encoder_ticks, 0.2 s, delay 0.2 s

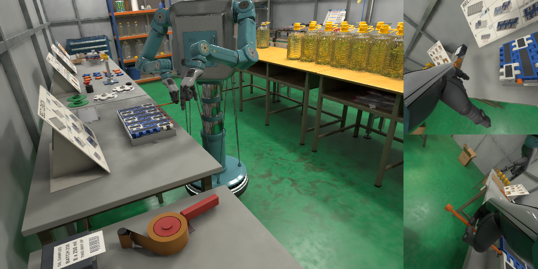R joints 12 34 -48 124 18 -66 13, 333 -90 883, 3 -3 -100, 72 69 0, 0, tips 18 36 106, 19 54 108, 7 44 68. L joints 50 13 -38 80 18 -78 29, 603 120 996, 0 0 -100, -100 9 0, 72, tips 16 12 123, 15 -105 124, 7 -43 74. Torso joints 406. Base. Camera 1590 566 1365, -83 -34 -43, -34 94 -8
2181,2436,1504,3457,2257,1302,2200,0,18,36,106,19,54,108,7,44,68,2612,2190,1618,2958,2256,1157,2382,72,16,12,123,15,-105,124,7,-43,74,406,0,0,2048

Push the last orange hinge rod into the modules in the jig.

2188,2445,1512,3450,2275,1311,2193,0,18,38,106,19,52,107,7,44,68,2612,2190,1618,2957,2256,1157,2382,71,16,12,123,15,-105,124,7,-43,75,406,0,0,2048
